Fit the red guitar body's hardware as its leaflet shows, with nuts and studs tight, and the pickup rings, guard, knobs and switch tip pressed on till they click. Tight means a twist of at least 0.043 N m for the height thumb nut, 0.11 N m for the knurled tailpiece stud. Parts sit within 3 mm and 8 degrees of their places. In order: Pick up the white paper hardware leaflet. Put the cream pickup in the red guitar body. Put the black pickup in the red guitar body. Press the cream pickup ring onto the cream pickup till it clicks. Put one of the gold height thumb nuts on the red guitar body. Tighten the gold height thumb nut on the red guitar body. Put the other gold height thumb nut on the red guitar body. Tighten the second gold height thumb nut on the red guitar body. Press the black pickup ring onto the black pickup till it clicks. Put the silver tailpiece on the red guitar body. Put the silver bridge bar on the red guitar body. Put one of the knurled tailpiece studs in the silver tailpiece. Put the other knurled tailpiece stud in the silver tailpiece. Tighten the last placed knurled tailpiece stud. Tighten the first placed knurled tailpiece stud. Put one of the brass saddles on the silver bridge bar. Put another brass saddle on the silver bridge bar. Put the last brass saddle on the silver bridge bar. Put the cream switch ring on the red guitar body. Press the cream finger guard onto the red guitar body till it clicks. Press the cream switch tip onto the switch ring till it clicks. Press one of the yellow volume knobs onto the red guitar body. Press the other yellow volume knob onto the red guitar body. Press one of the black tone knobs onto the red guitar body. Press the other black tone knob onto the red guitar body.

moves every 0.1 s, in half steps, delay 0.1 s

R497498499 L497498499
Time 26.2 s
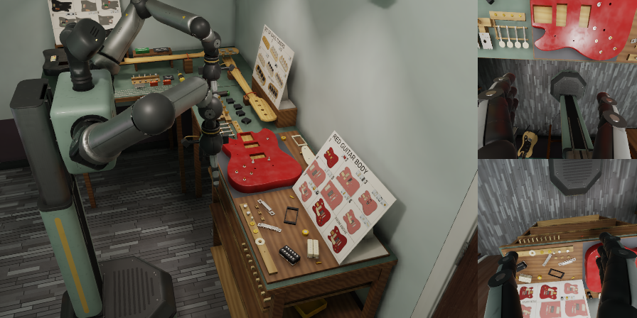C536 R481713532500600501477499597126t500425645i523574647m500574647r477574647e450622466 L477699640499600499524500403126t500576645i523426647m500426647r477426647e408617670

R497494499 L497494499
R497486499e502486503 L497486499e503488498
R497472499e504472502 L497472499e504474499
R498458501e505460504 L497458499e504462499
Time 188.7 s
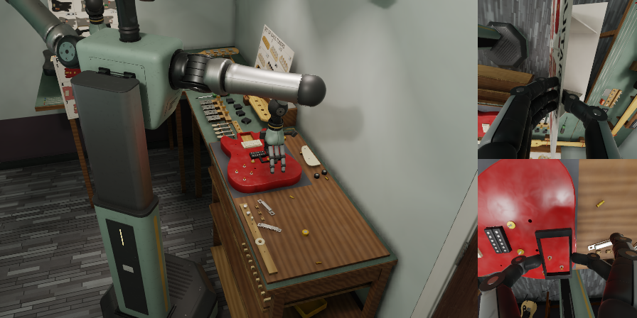C536 R537747597494600496526498404042t500468629i523586641m500528631r477587641e556641536 L350681702497600506459493591000t500509644i523494646m500494646r477494646e299601649

R456542608
R457542602502502499500
R465542578
R475536552
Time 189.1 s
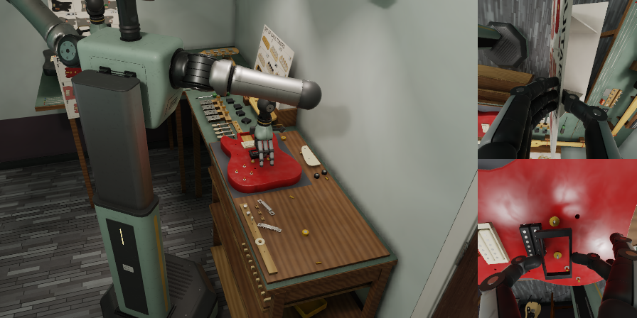C536 R528757620494600496526498403042t500468629i523586641m500528631r477587641e557657560 L351681703497600506459493591000t500509644i523494646m500494646r477494646e299601649

R487522528
R497508507
hold
hold
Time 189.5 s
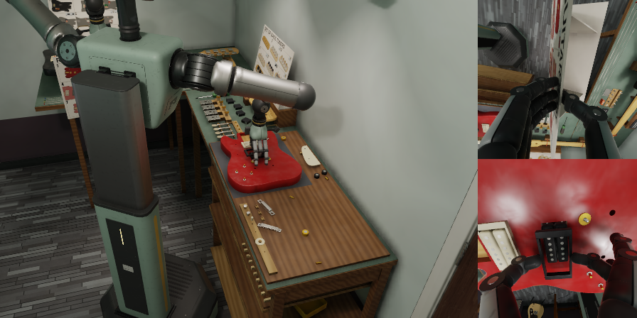C536 R524763628494600496526498403042t500468629i523586641m500528631r477587641e556662569 L350681702497600506459493591000t500509644i523494646m500494646r477494646e298601649

hold
R499498498
R502498499
R507500500501498502500
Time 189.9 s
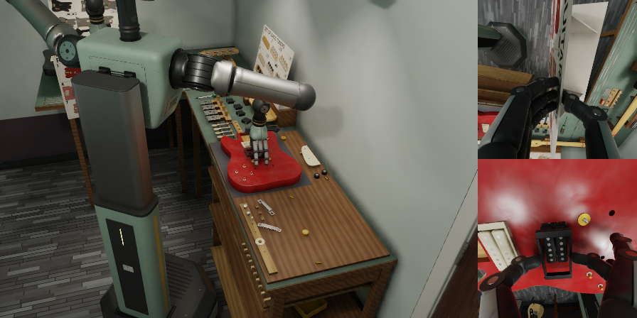C536 R524763627494600497526498403042t500468629i523586641m500528631r477587641e556662568 L351681702497600506459493591000t500509644i523494646m500494646r477494646e299601649

R510500501
R510500501501500502500
R510500501
R510502501501500502500
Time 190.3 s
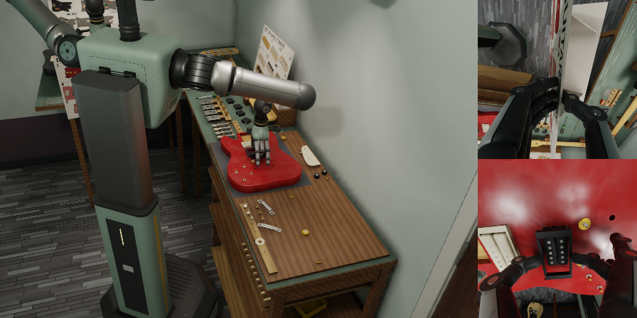C536 R526763628493600497526499404042t500468629i523586641m500528631r477587641e556662568 L351681702497600506459493591000t500509644i523494646m500494646r477494646e299601649

R504504499
R501506497
R499510498
R499510498
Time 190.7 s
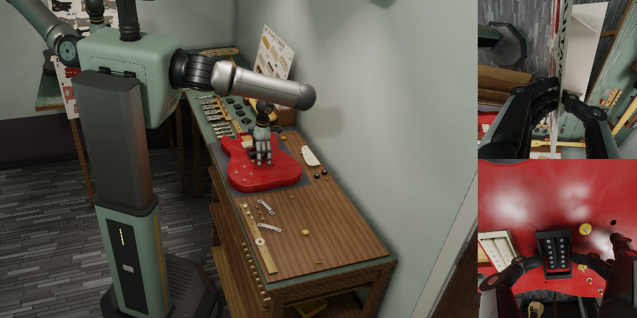C536 R527764628492600497526499404042t500468629i523586641m500528631r477587641e556662567 L351681702497600506459493591000t500509644i523494646m500494646r477494646e299601649

R499510498
R499510498
R499512496
R499510496
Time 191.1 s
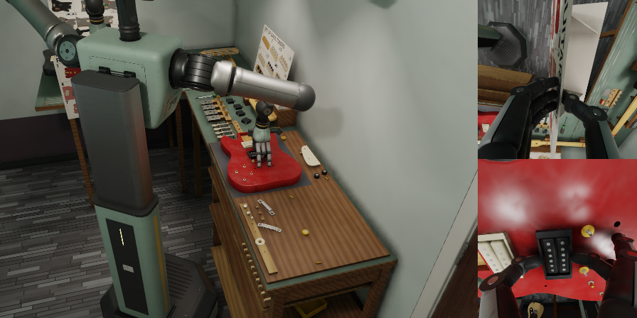C536 R527766629493600497526499404042t500468629i523588639m500528631r477587641e556663568 L350681702497600506459493591000t500509644i523494646m500494646r477494646e299601649

hold
hold
R501500497500500500500
hold
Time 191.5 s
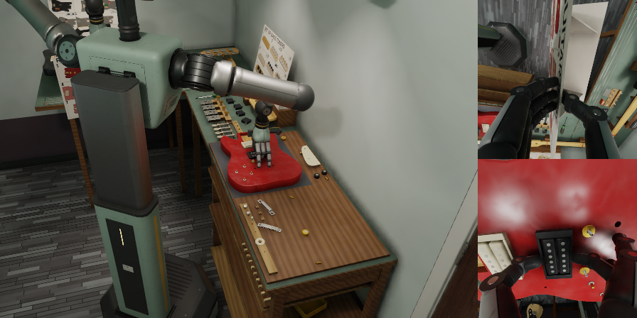C536 R527766629493600496526497404042t500468629i523589639m500528631r477587641e555663569 L350681702497600506459493591000t500509644i523494646m500494646r477494646e299601649

hold
hold
R501500497
R501498497500500500500
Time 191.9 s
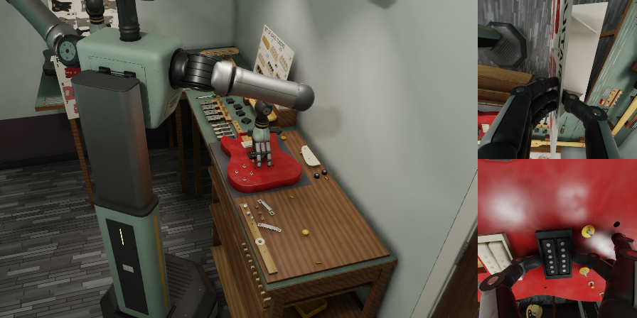C536 R527766629494600495526496404042t500468629i523588639m500528631r477587641e555664570 L351681702497600506459493591000t500509644i523494646m500494646r477494646e299601649

hold
R499500498
hold
hold
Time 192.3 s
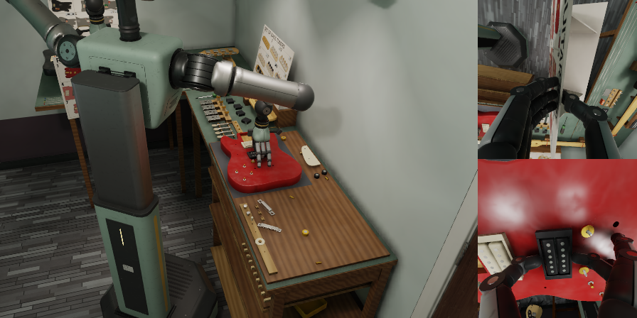C536 R528766629494600494526496404042t500468629i523587640m500528631r477587641e555664570 L351681702497600506459493591000t500509644i523494646m500494646r477494646e299601649

Ri500499501m500496499
R501504497504500502500t500501500m500499500
R499508496507500503500t500499500i500499500m500501500
Ri500499500
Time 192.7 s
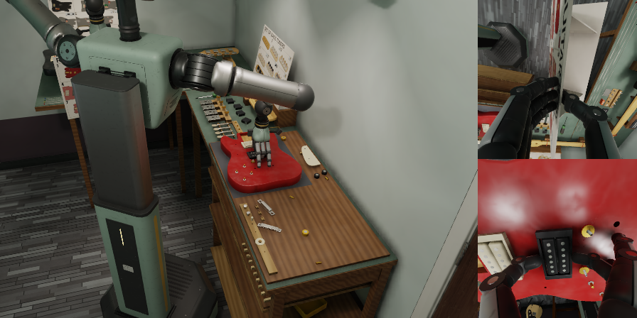C536 R527766629494600495526497404043t500468629i523589639m500528631r477587641e555663570 L350681702497600506459493591000t500509644i523494646m500494646r477494646e299601649

Rt500498500i500498501
Rm500501500
Rt500497501m500503499
Rt500494506i500501500m500507505r500505497
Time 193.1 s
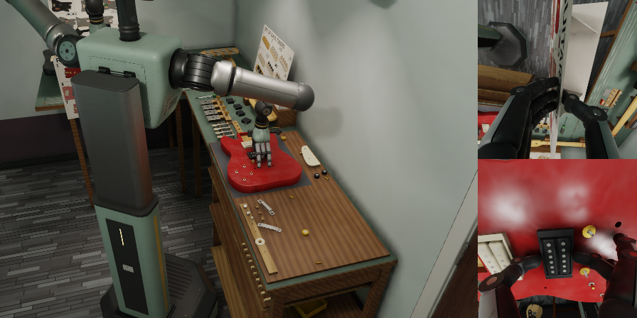C536 R527766629494600496527497404046t500467629i523590638m500530632r477588640e555663570 L350681702497600506459493591000t500509644i523494646m500494646r477494646e299601649

Rt500491510i500508495m500510510r500509494
Rt500495507i500510493m500507508r500511492
Ri500511492m500504505r500510492
Rt500495503i500506495m500506504
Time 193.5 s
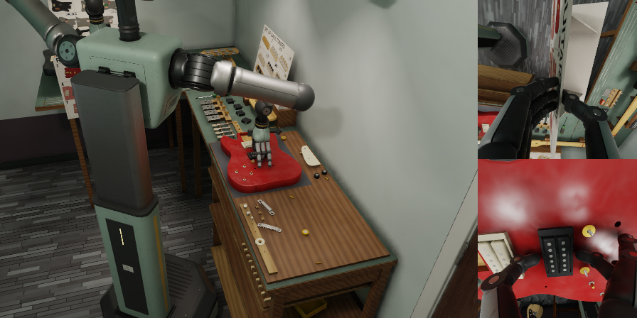C536 R527766629494600497527498404054t500464635i523596634m500535638r477595635e555663569 L350681702497600506459493591000t500509644i523494646m500494646r477494646e299601649

R499512496499500503500t500495501m500507504
R499514496t500495500m500509504r500502498
Rt500495499m500510504
Rt500496499m500511504
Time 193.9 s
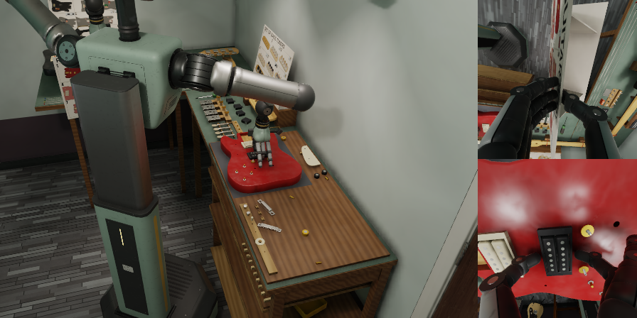C536 R527765629493600497527499404052t500465636i523602630m500534639r477602630e556663568 L350681702497600506459493591000t500509644i523494646m500494646r477494646e299601649

Rm500512505
Rt500499499m500512505
Rt500499502m500512505
Rt500499503m500513505
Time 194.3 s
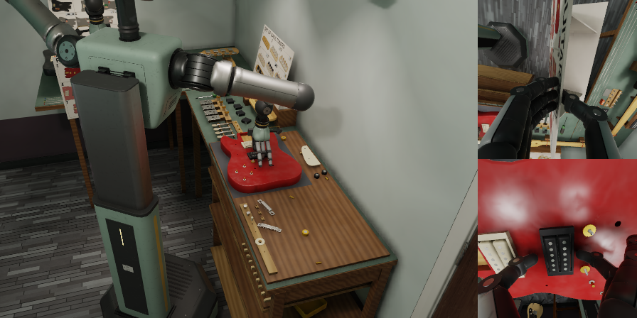C536 R527765629493600496527498404058t500461635i523602629m500537639r477602629e555663569 L350681702497600506459493591000t500509644i523494646m500494646r477494646e299601649

Rt500499503
R501510490t500499503m500513504
R501506490m500514504
R501498490t500497502m500515503
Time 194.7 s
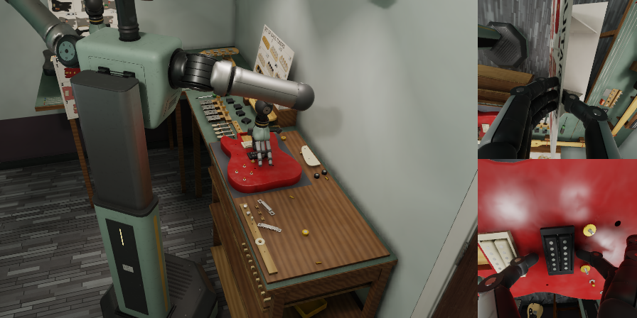C536 R527765629493600496527498404058t500462637i523602629m500537641r477602629e555663569 L350681702497600506459493591000t500509644i523494646m500494646r477494646e299601649

R501488490501506502500
R503480491502536499500m500513501
R501478494502568496500m500498498
R499486496501594494500m500491497
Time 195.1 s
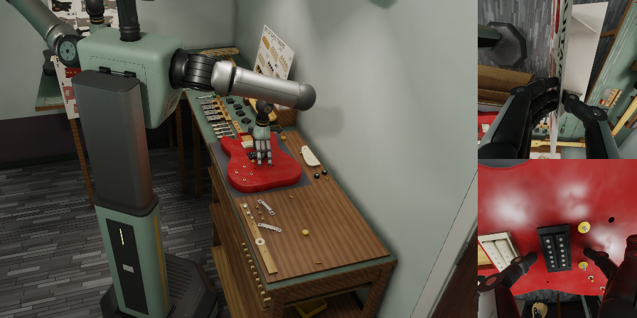C536 R528762628493600497516498401074t500459639i523602629m500551644r477602629e556662567 L351681702497600506459493591000t500509644i523494646m500494646r477494646e299601649

R499494498499608496500m500490497
R497498499498612497500
R497500499498612497500m500497500
R498500501496604498500
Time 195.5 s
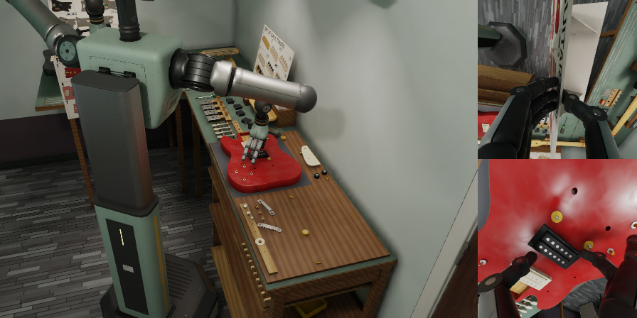C536 R527761628496600501452499412066t500458639i523602629m500542641r477602629e556662564 L351681702497600506459493591000t500509644i523494646m500494646r477494646e299601649

R498498501496592498500m500499500
R499502498497562499500
R499508498497530499500
R499516498
